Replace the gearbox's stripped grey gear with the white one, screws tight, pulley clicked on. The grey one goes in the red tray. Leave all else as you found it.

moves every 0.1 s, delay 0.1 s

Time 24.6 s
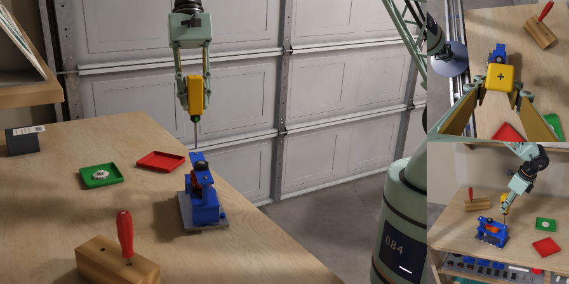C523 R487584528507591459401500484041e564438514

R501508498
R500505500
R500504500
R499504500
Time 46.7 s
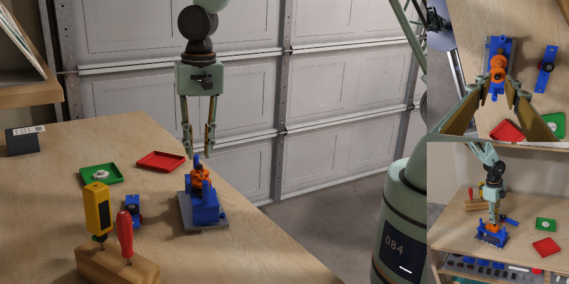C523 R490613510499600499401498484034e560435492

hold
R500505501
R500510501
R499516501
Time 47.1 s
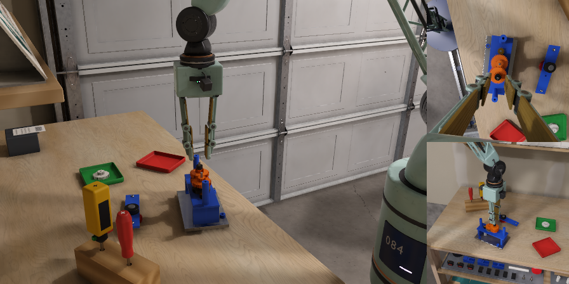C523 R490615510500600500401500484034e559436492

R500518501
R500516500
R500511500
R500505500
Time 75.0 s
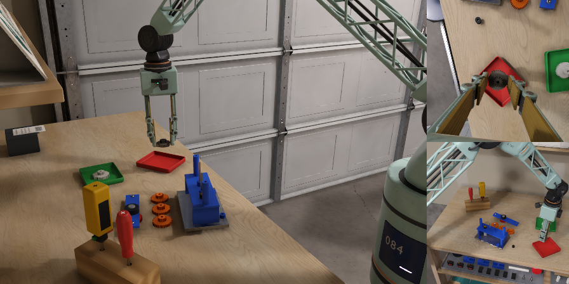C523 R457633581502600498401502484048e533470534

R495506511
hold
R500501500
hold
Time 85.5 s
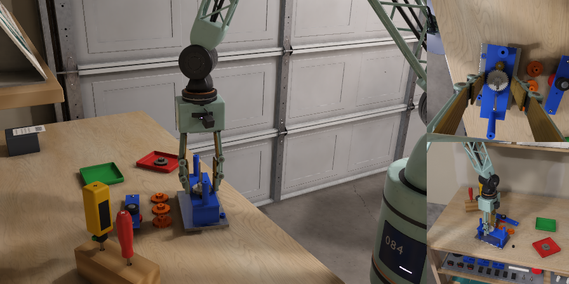C523 R491635502500600500401500484066e544445490

R500491500
R500479500
R499463500
R496455501
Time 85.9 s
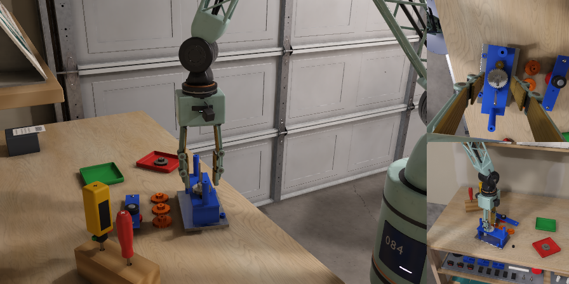C523 R491630502500600500401500484066e547443490

R485460502
R471474503
R456493504
R450506505
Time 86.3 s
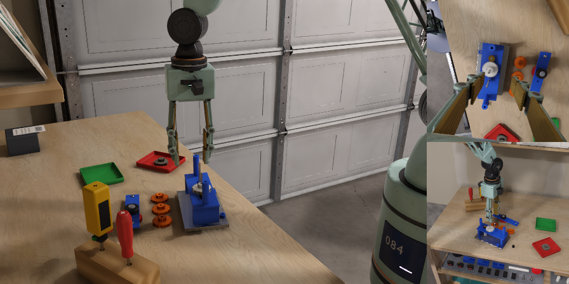C523 R482614503500600500401500484066e556437487

R452523504
R461536503
R474546503
R487551502
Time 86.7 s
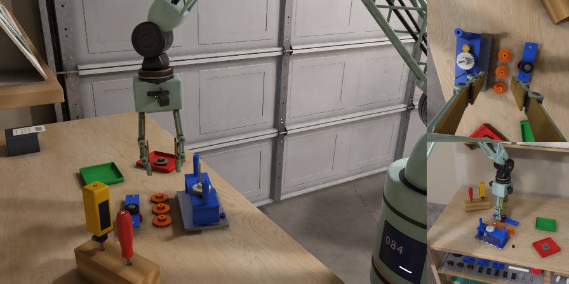C523 R464624505503600500401503484066e539448490

R495542501
R499528500
R500513500
R501505500
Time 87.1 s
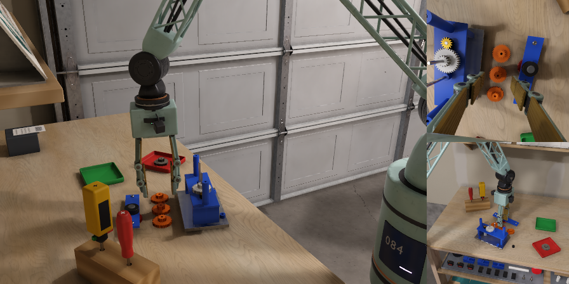C523 R462640505502600500401502484066e528459492

R501501500
hold
R500501500
R500507500
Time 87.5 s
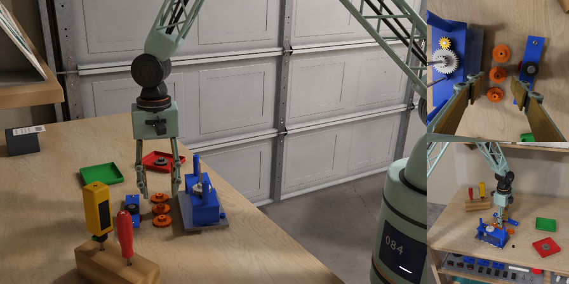C523 R462640505500600500401500484066e528459492

R500514499
R500522499
R501526500
R500523500
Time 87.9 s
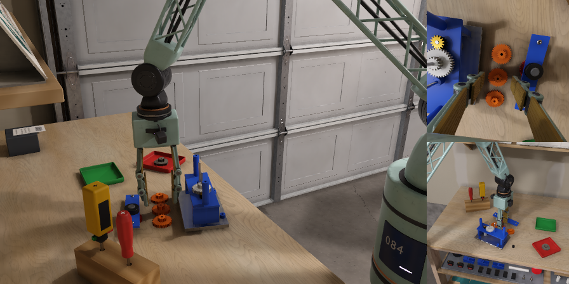C523 R462648505501600500401501484066e524462493

R500515500
R500506500
hold
R500500500
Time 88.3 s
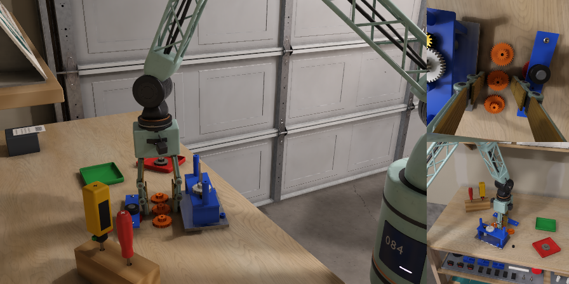C523 R462653505500600500401500484066e520467493

R500500500500500500470
hold
hold
hold
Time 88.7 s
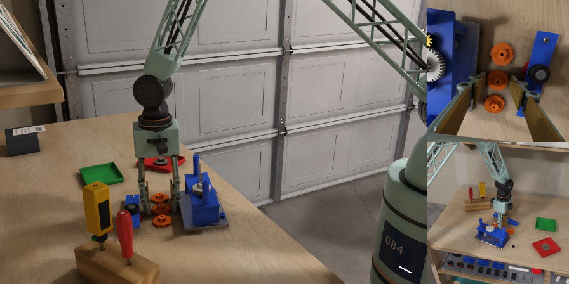C523 R462653505500600500401500484052e520467493

hold
hold
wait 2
R500492500
R500481500
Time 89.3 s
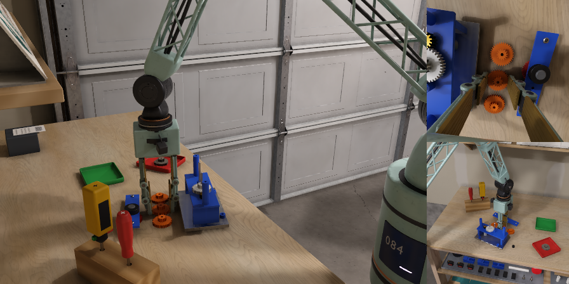C523 R462653505500600500401500484048e520467493

R500466500
R500456500
R502450500
R504449501
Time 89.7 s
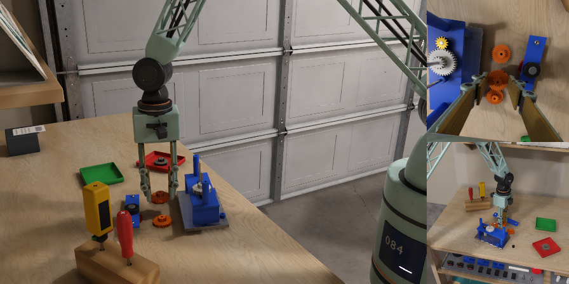C523 R462643505500600500401500484048e528458492

R512452503
R523457505
R535468508
R543479510
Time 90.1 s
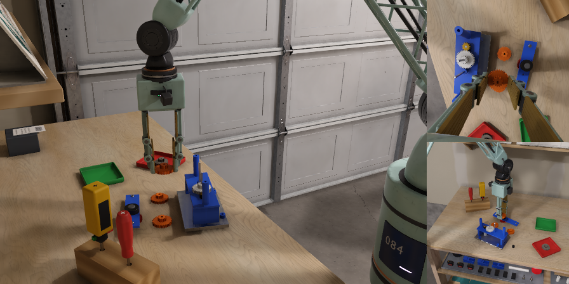C523 R467619506499600500401499484048e544445490

R545491510
R543498509
R529505507
R515509504
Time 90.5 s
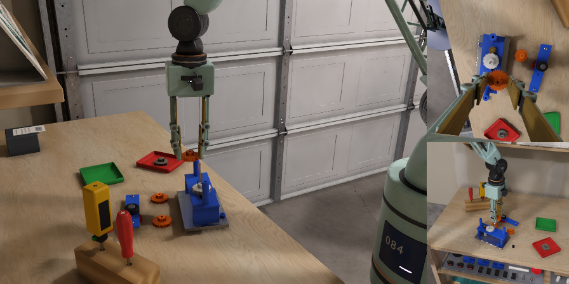C523 R484613509498600500401498484048e558436491

R505508501
hold
hold
R500500500
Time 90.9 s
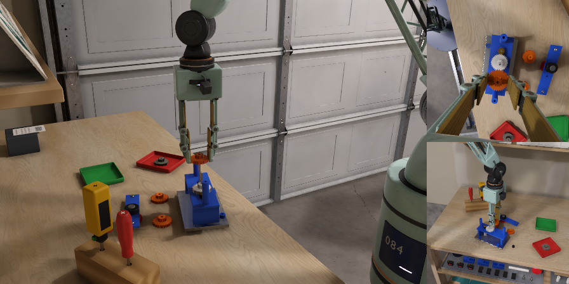C523 R490616510501600500401500484048e557437492

hold
R500502501
R500505501
R500506501
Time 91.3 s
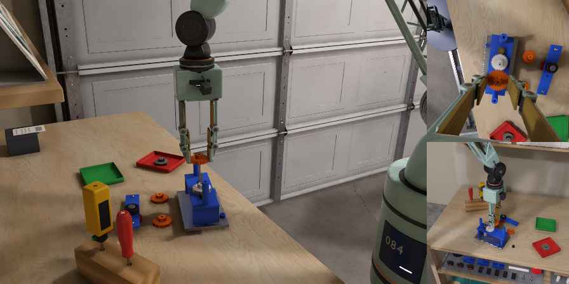C523 R490617511500600500401500484048e557437492

R500505500
hold
R500502500
hold
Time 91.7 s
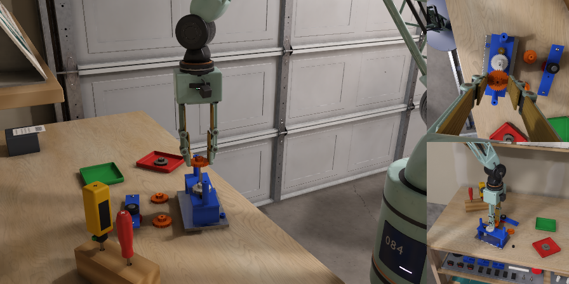C523 R490618511501600500401500484048e556438493

hold
R500507501
R500516501
R499526501
R500530500
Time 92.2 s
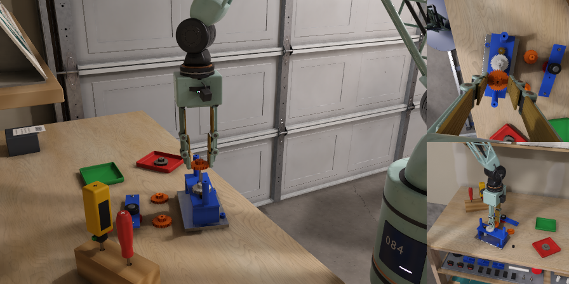C523 R490622511501600500401501484048e553439493

R500525501
R500515501500500501517
R500505501500500501500
hold
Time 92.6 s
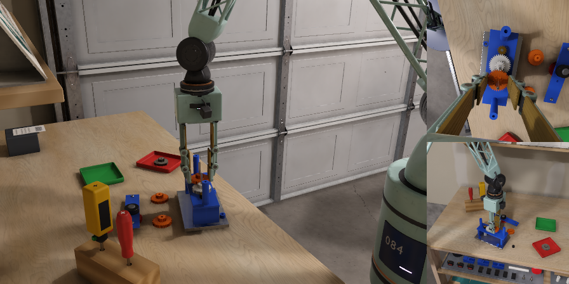C523 R490632511501600500401501484048e546445495

R500500500
hold
hold
hold
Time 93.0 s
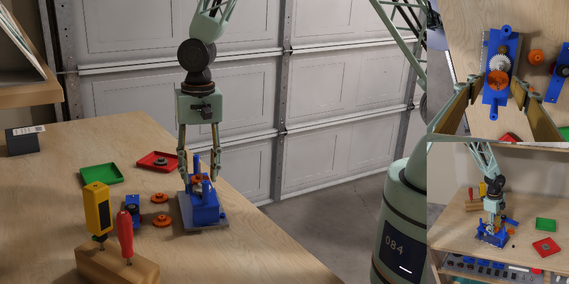C523 R490632511500600500401500484065e546445496

R500490500
R500478500
R498464498
R494458495
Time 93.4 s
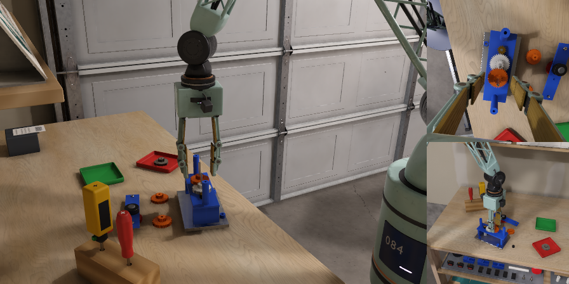C523 R490628511500600500401500484065e549442494

R484466486
R473482476
R463498467
R460507464
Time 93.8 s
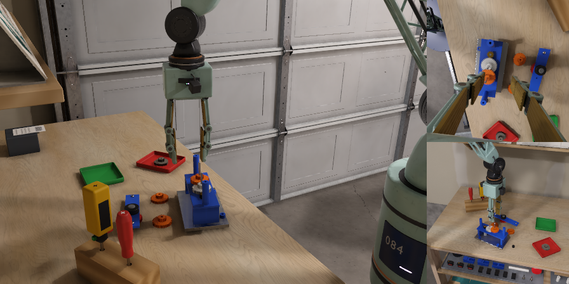C523 R481614503500600501401500484065e556437489

R463521467
R469535473
R480546483
R490551491
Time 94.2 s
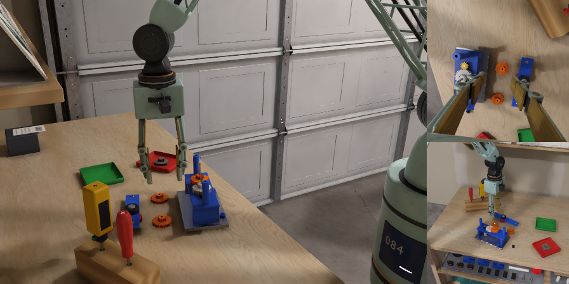C523 R467622492502600501401502484065e541446482

R497543496
R500529499
R501513500
hold
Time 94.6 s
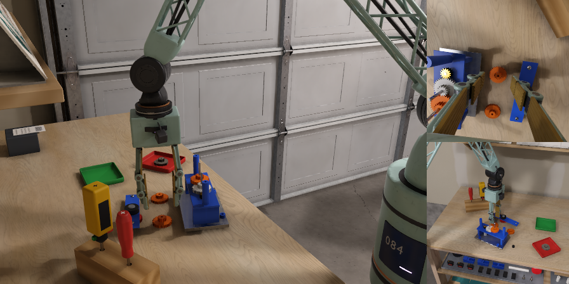C523 R464640489501600500401501484065e529457482

hold
hold
R500507500
R500515500
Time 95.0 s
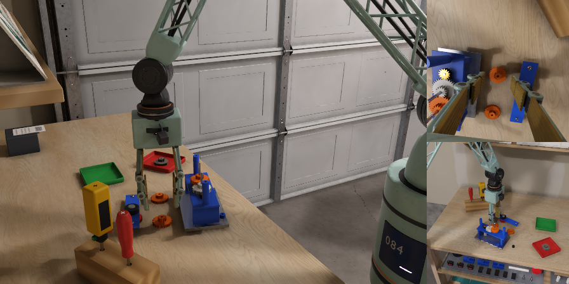C523 R464640489500600500401500484065e528457482

R499524500
R500527500
R500523500
R501514500
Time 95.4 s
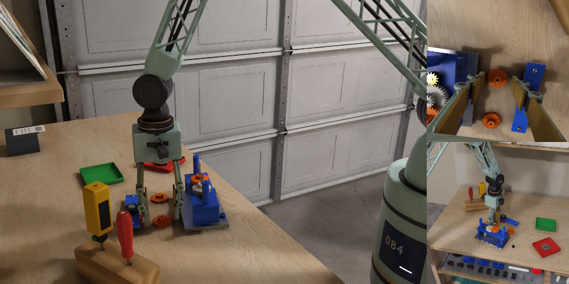C523 R464651489500600500401500484065e523463483

R500506500
hold
hold
R501500500500500500470
hold
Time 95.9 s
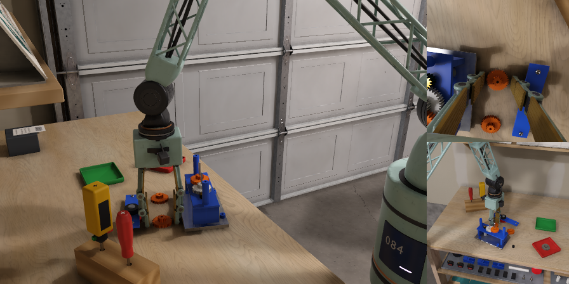C523 R464653489500600500401500484065e520465483

R500500500
hold
hold
hold
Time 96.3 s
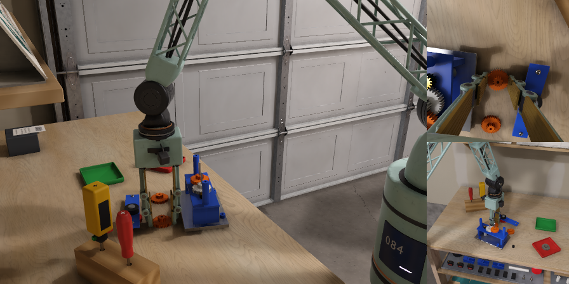C523 R464653489500600500401500484048e520465483

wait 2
R500491500
R500478500
R501461500
R500451500
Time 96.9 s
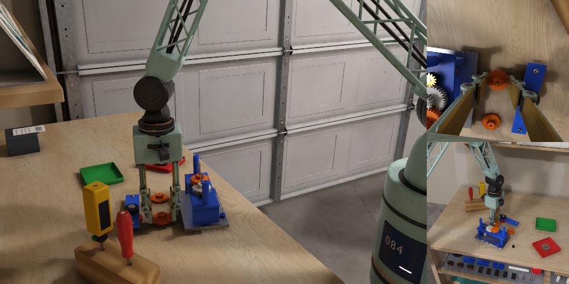C523 R464649489500600500401500484048e523462483

R503446501
R507446503
R518452509
R529459514
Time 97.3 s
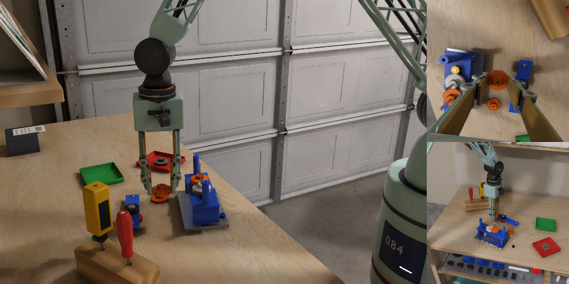C523 R466626490499600500401499484048e538448481

R540473520
R546487523
R542499521
R534506516
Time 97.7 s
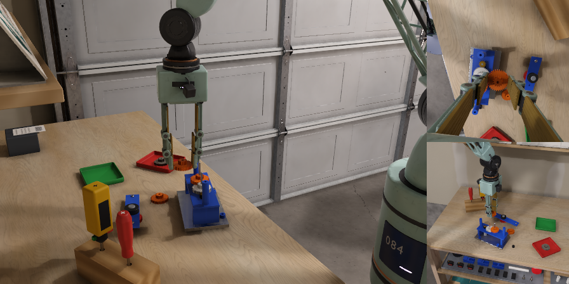C523 R482614497498600500401498484048e556437485

R519513510
R507518504
R501513500
R500504500
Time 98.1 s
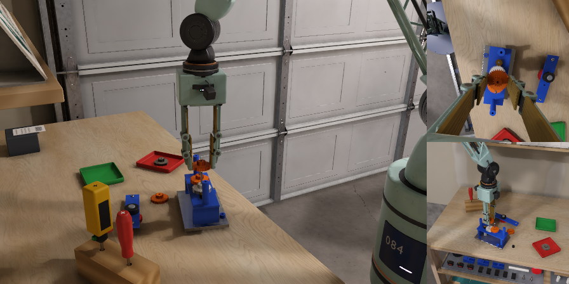C523 R491618502499600499401499484048e557436488

hold
hold
R500503500
R500505500
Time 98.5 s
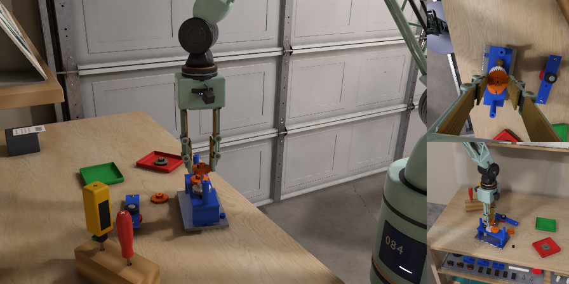C523 R491619502500600500401500484048e556437488

R500506500
R500505500
R500503500
hold
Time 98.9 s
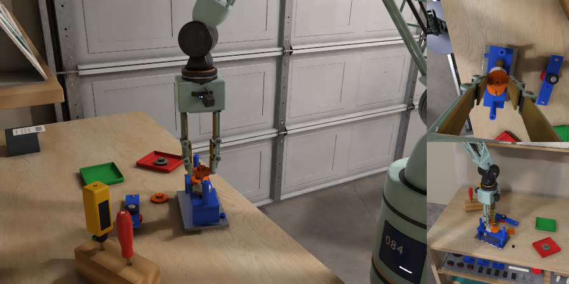C523 R491622502500600500401500484048e554438488

hold
R500505500
R500510500
R500514500
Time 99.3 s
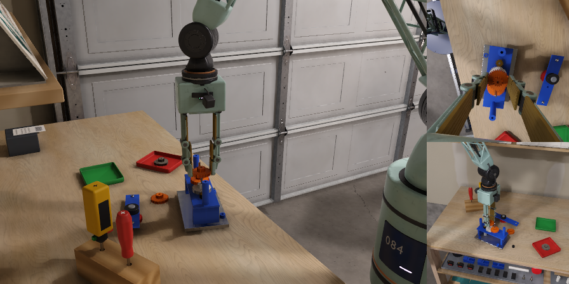C523 R491623502500600500401500484048e553438488

R500515500
R499513500
R500509500500500500517
R500503500
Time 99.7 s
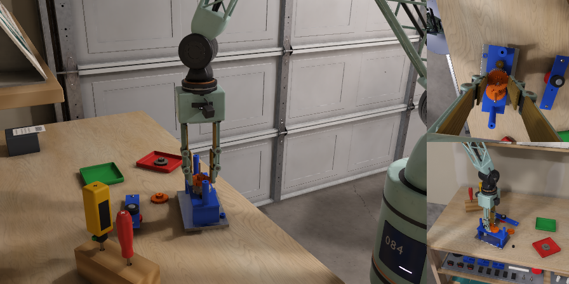C523 R491628502500600500401500484048e548442489

hold
hold
hold
hold
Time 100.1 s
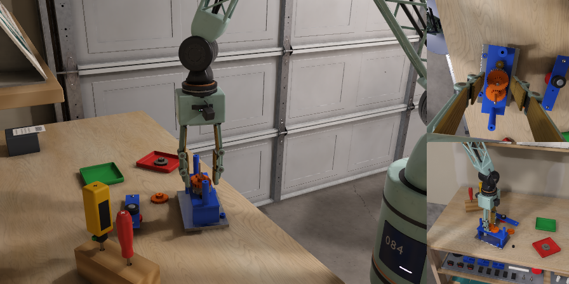C523 R491630502500600500401500484065e548442490

R500492500
R500483501
R499470501
R495464503
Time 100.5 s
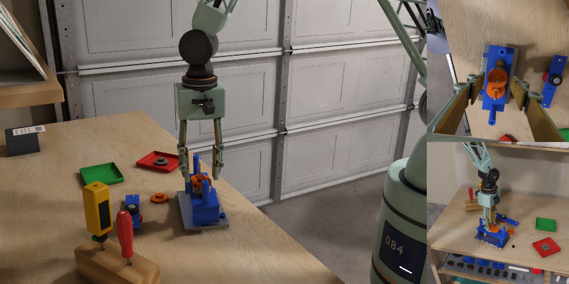C523 R491625502500600500401500484065e551440489

R484470509
R471483516
R461494522
R458500524
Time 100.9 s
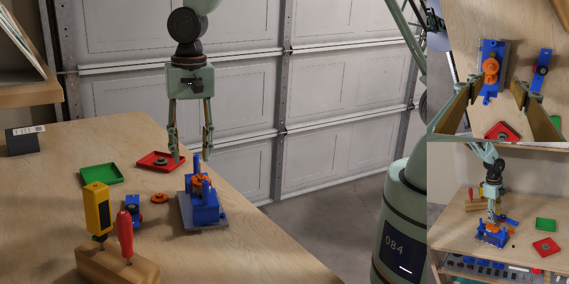C523 R485614506500600500401500484065e556437489

R457508525
R459516523
R466528520
R474538515
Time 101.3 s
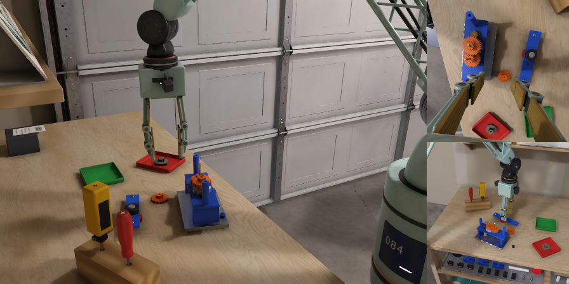C523 R465618517502600499401502484065e544446496

R484545509
R493545504
R498536501
R500524500
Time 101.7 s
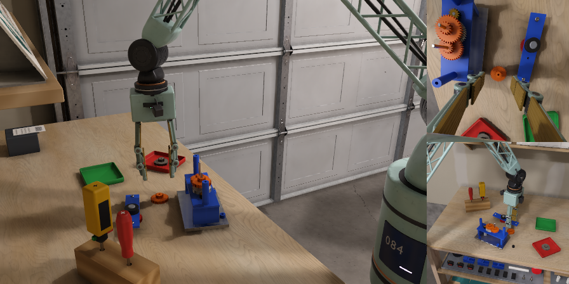C523 R459634521502600499401502484065e530459501

R501511500
hold
hold
hold
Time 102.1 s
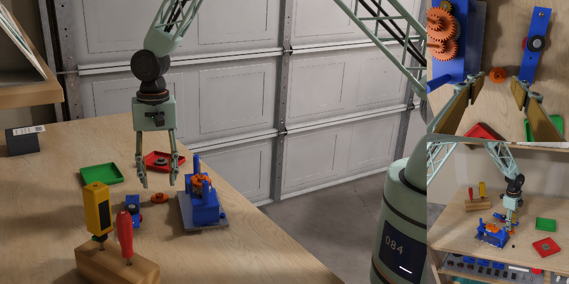C523 R459640521500600500401500484065e527462502

R500507500
R500514500
R499523500
R500527499
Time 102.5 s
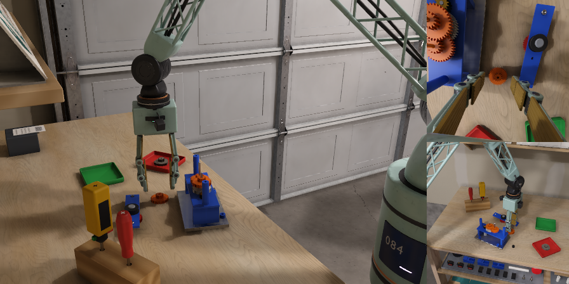C523 R459643521500600500401500484065e526463502

R500523499
R500515500
R500506500
hold
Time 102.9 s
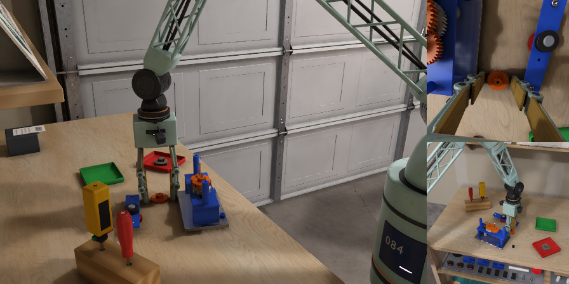C523 R459653521501600500401501484065e521469503

hold
R500500500500500500470
hold
hold
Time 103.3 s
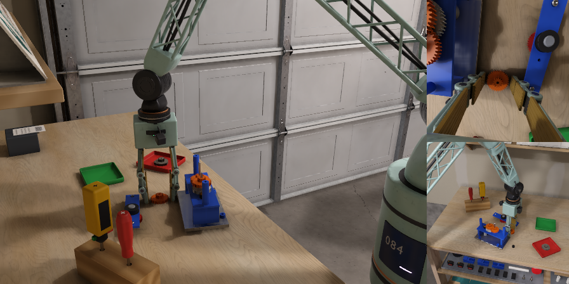C523 R459653521500600500401500484063e520469503

hold
hold
hold
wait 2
R500491500
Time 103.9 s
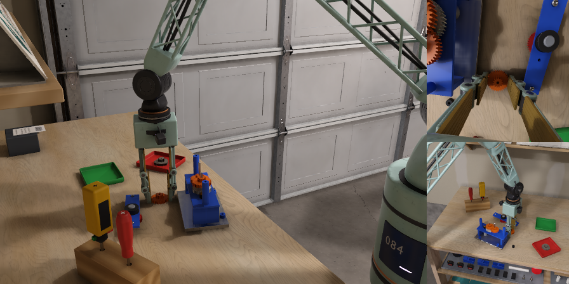C523 R459653521500600500401500484048e520469503

R500480500
R500464500
R500453500
R502446500
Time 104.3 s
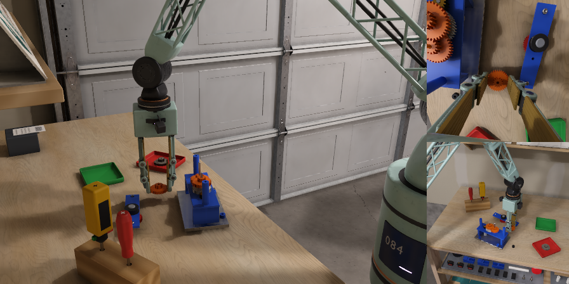C523 R459642521499600500401499484048e525464502

R506447498
R516453495
R527459492
R539471488
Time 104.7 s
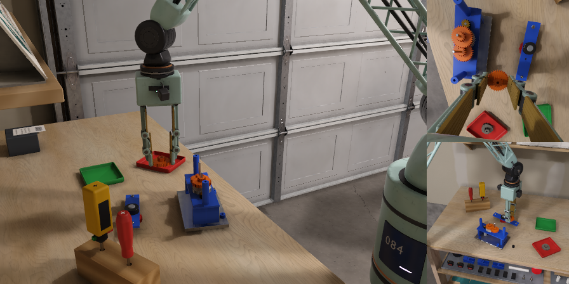C523 R464620519499600500401499484048e539450498

R547483485
R548493485
R545499486
R531505490
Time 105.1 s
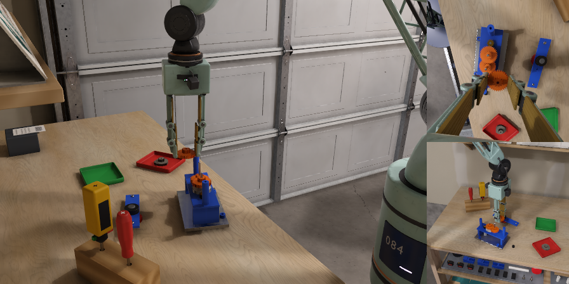C523 R481613513498600501401498484048e555438493

R517509495
R506508499
hold
R500500500
